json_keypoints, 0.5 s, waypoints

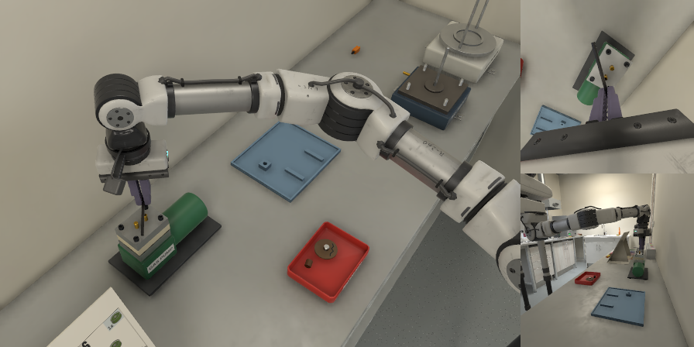R 849 192 173, 0 -1 -100, 74 67 0, 4. Base. Camera 379 533 866, 36 -55 -75, -82 -57 3
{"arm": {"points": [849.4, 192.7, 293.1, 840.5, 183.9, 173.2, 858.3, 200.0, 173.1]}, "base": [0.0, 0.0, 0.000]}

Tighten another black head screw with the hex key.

{"arm": {"points": [852.1, 191.9, 289.2, 843.9, 184.4, 169.3, 858.7, 197.8, 169.1]}}
